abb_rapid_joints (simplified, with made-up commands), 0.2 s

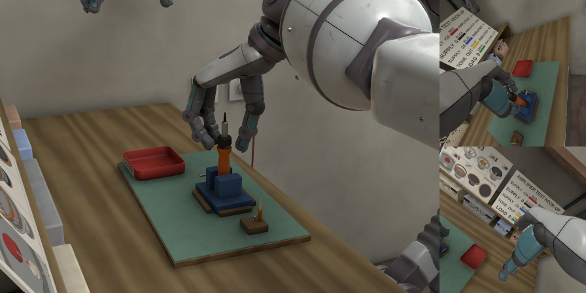R joints 55 136 -24 132 107 -31 30, 535 -449 316, 0 0 -100, 100 0 0, 119, tips 21 -14 152, 30 130 154, 6 130 155. L joints 117 18 -87 129 53 -75 57, 486 -202 124, 0 2 -100, -56 83 1, 30, tips 22 -32 153, 34 -82 154, 9 -84 155. Torso joints 293. Camera 963 510 451, -51 -78 -37, -84 54 2
T_ROB_R: MoveAbsJ [54.9,135.5,-23.7,131.7,106.5,-30.7,29.6], v10, fine, tool0;
T_ROB_R: g_MoveTo 119.0;
T_ROB_R: Set_thumb [21.3,-13.5,151.9];
T_ROB_R: Set_index [30.0,129.6,153.6];
T_ROB_R: Set_middle [5.7,130.2,154.5];
T_ROB_L: MoveAbsJ [117.1,18.2,-87.3,129.0,53.5,-74.5,56.7], v10, fine, tool0;
T_ROB_L: g_MoveTo 30.3;
T_ROB_L: Set_thumb [21.6,-32.5,153.2];
T_ROB_L: Set_index [33.6,-82.0,154.2];
T_ROB_L: Set_middle [8.8,-84.4,154.7];
Set_torso [293.1];

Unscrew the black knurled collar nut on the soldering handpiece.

T_ROB_R: MoveAbsJ [55.0,135.6,-23.6,131.7,106.7,-30.8,29.5], v10, fine, tool0;
T_ROB_L: MoveAbsJ [118.0,21.3,-87.4,125.3,66.0,-61.3,31.3], v80, fine, tool0;
T_ROB_L: g_MoveTo 30.7;
T_ROB_L: Set_thumb [21.8,-31.7,153.2];
T_ROB_L: Set_index [33.6,-82.6,154.2];
T_ROB_L: Set_middle [8.8,-84.1,154.1];
